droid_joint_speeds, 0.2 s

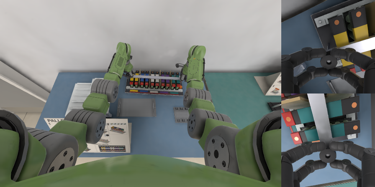R joints 14 35 10 52 139 120 139, 616 -331 100, -1 0 -100, 97 -23 -1, 4, tips 19 -10 129, 18 10 131, -18 10 131, -18 -11 131. L joints -10 35 26 28 145 108 -139, 644 102 99, 1 1 -100, -41 -91 -1, 6, tips 19 11 128, 18 -11 130, -18 -7 127, -18 8 128. Torso joints 845. Base. Head 0 62. Camera 101 -1 823, 47 0 -88, 0 -100 0

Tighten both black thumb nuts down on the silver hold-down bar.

[0.00, 0.11, -0.16, 0.04, -0.01, 0.03, 1.84, 0.96, 0.000, -0.005, 0.004, 0.000, 0.021, 0.011, 0.000, 0.021, 0.010, 0.000, -0.024, 0.010, 0.01, -0.06, 0.20, -0.19, 0.08, -0.09, -1.88, 0.94, -0.004, 0.039, 0.022, 0.000, -0.058, 0.029, 0.000, -0.058, 0.029, 0.000, 0.057, 0.024, 0.000, 0.000, 0.000, 0.00, 0.00, 0.00]
